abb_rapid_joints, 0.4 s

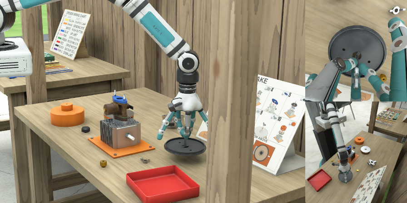R joints 23 63 74 0 44 -96, 648 -249 835, -1 0 -100, 30 95 0, 4, tips 0 -9 147, 91 -30 145, 7 9 147, -6 7 148, -89 -29 145. Torso joints 762. Base. Camera 31 -1671 1395, 32 91 -28, 94 -33 0
MoveAbsJ [23.0,63.0,73.6,0.1,44.0,-95.6], vmax, fine, tool0;
g_MoveTo 3.6;
Set_thumb [0.0,-9.1,147.3];
Set_index [90.6,-29.7,144.8];
Set_middle [6.6,8.7,146.6];
Set_ring [-6.0,7.1,147.9];
Set_little [-89.3,-29.2,145.2];
Set_torso [761.5];
Set_base [0.0,0.0,0.0];

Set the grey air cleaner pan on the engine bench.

MoveAbsJ [23.0,67.3,71.2,0.0,41.5,-95.4], vmax, fine, tool0;
g_MoveTo 0.0;
Set_thumb [0.0,-1.0,142.3];
Set_index [90.2,-29.7,145.0];
Set_middle [2.9,3.2,143.3];
Set_ring [-0.7,-0.6,142.3];
Set_little [-88.9,-29.2,145.4];
Set_base [-0.1,-0.1,0.0];
